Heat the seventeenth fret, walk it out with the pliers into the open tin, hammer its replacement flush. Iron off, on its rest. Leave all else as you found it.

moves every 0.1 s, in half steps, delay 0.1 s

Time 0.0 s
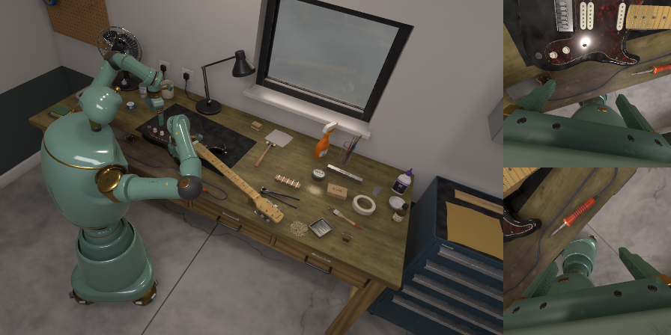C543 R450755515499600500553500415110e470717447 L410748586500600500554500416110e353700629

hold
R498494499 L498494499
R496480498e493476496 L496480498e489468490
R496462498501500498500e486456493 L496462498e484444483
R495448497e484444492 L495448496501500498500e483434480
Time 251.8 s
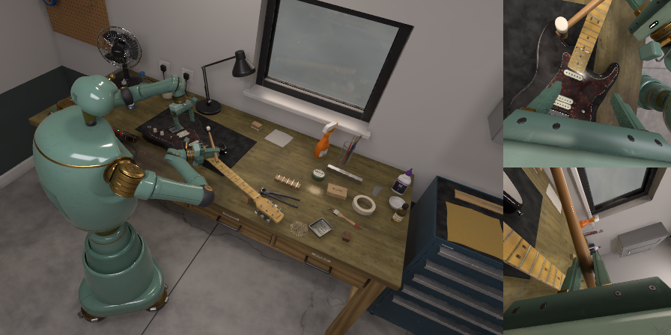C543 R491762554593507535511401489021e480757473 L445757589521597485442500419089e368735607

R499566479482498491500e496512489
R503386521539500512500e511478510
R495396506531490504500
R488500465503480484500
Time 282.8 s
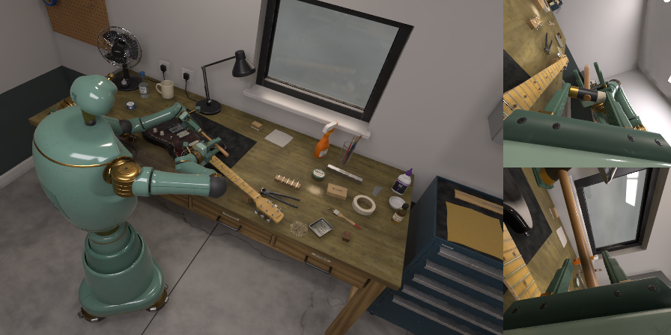C543 R490755558566500575501400499054e492726461 L467756575567500426455421459059e366771587

R468500524500492500500 L498500499567498428500
R469500527500492500500 L500498500567498426500
R470500525498492499500 L500498500567500428500
R468500524498492499500e495496529 L501498498567500428500
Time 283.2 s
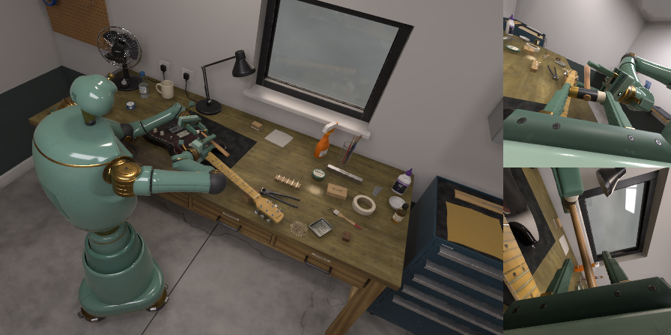C543 R484755563562500579501400499054e491727467 L467756575567500426427482434059e368773582

R468500524500492500500 L498498499563498431500
R469500527500492500500 L498498499562498432500e517506475
R467500526500492500500 L498498499562500432500
R475500519500492500500 L501498498563500431500
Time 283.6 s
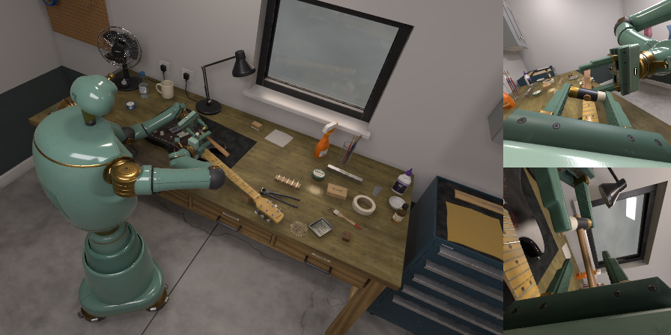C543 R477755569557500582500400500054e489727473 L467756575567500426436550442059e372774577

L501500498564500429500
R497498501 L501498498564500429500
L498498499566498430500
L498498499551498445500
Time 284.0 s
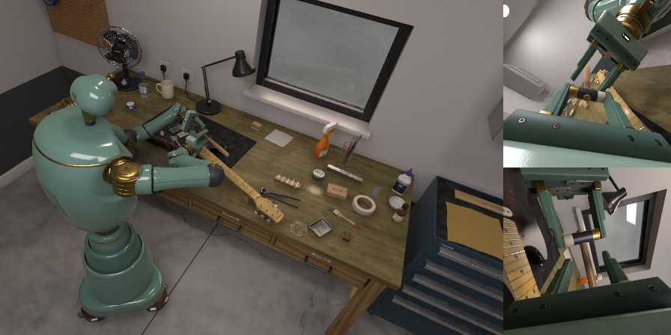C543 R474755572554500584500400500054e489727475 L467756575567500425475594478059e375774573

L498498499524500474500
L500498500505500494500
hold
hold
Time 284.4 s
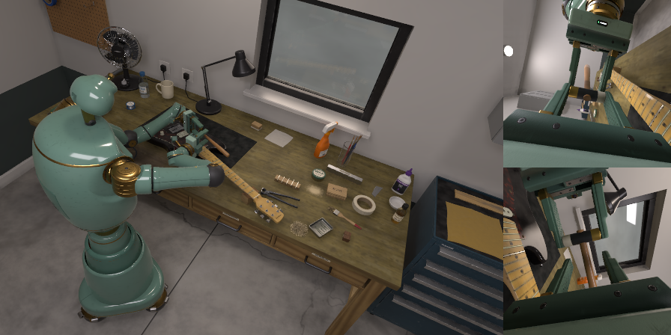C543 R474755572554500584500400500054e489727475 L467756575567500426500600500059e376774572

R498498499500500500460
R498498499500500500460
R498500499500500500460
R500500500500500500479
